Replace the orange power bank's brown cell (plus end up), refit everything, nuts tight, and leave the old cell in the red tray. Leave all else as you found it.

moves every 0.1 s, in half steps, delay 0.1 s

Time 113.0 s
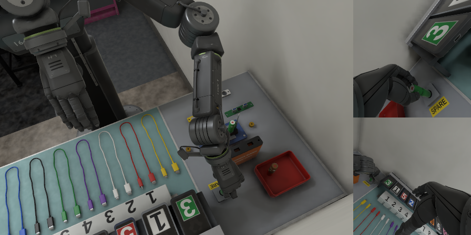C558 R450597323500600500539500408081t513490603i518589604m503590605r489590602l476588586e367532336 L523672302513599506460500592012t512472604i521448606m505449605r492466551l483467547e507612395

L498422523m500504498r500500498l500500498
L502414544t502488497r500500498
L504406565t502487496i498509498m500505498r500499498l500499498
L507410589t502486496e538454584
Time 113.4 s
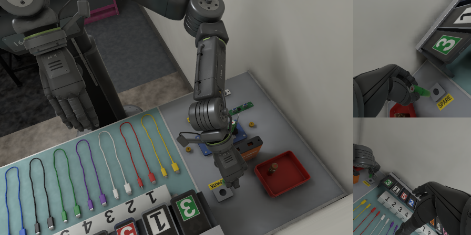C558 R450597323500600500539500408081t513490603i518589604m503590605r489590602l476588586e367532336 L523659307513599506460500592011t512473604i520448605m505449605r492467549l482467545e510607400

L508428608i499509497e536456601
L511458622r500499499l500499499e529462615
L512492633e521468624
L513514635
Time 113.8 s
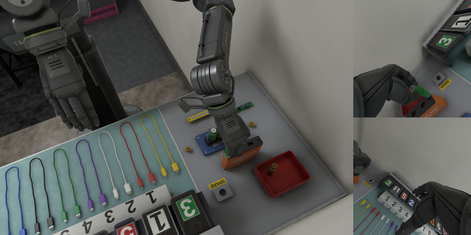C558 R450597323500600500539500408081t513490603i518589604m503590605r489590602l476588586e367532336 L525649324514599505460501592011t512472605i521448606m506449605r492465548l482466543e517600416

L513524630
L509524614503500501500r499499499l500499500
L506518591
L501512560
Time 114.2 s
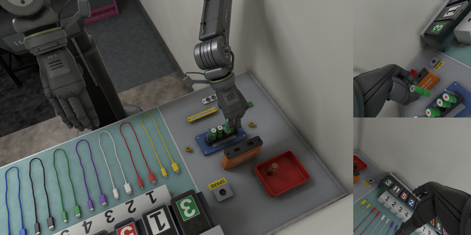C558 R450597323500600500539500408081t513490603i518589604m503590605r489590602l476588586e367532336 L527652344514599506460500592011t512472605i521449606m506449605r492464547l482465543e518596436

L501506533
hold
hold
hold
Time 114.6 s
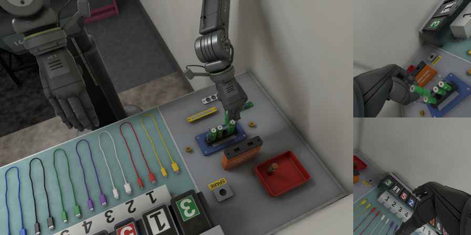C558 R450597323500600500539500408081t513490603i518589604m503590605r489590602l476588586e367532336 L528653350513599506460500592011t512472605i521449606m506449605r491464547l481465543e517593442

hold
L498512501503500505500
L500528500508498512500t503486496
L502548495514498515500
L503558492518498513500
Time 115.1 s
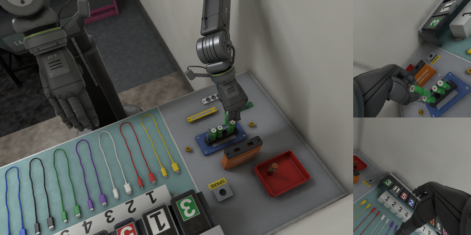C558 R450597323500600500539500408081t513490603i518589604m503590605r489590602l476588586e367532336 L528655350511599508460497591011t512472605i521448606m506449605r491464547l481465543e517594441

L503560492518500509500
L501556493514500506500
L498542496
L497528499i497510497
